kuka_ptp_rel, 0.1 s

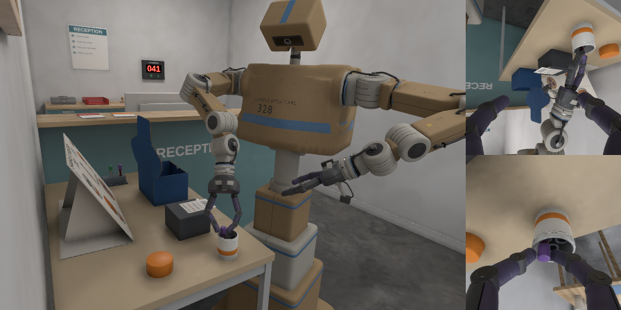R joints 89 -7 -119 73 -42 -12 42, 469 41 82, 35 29 -89, -64 77 0, 16, tips 0 -17 146, 0 16 146. L joints 78 73 -103 122 -20 18 -33, 330 174 200, 15 -85 -50, 98 17 1, 84, tips 0 51 146, 0 -50 146. Torso joints 554. Base. Camera 1051 482 494, -78 -56 -26, -59 80 4

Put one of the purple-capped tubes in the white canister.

R: GRIP(25.6)
L: GRIP(83.6)
